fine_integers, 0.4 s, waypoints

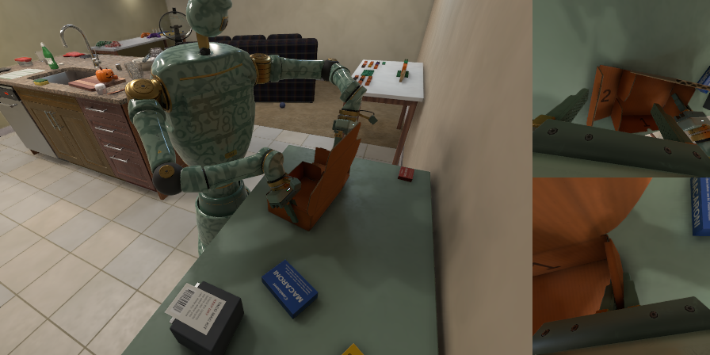R 565 -29 33, 48 10 -87, 20 -98 0, 9. L 512 260 134, 14 -34 -93, 24 -90 36, 110. Base. Camera 960 -458 638, -62 50 -60, 65 76 -5
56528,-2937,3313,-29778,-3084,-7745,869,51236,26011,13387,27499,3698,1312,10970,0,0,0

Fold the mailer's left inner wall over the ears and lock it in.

56804,-3052,2627,-29624,-2986,-8496,0,51477,26161,8451,26715,2748,1456,10969,-8,3,4
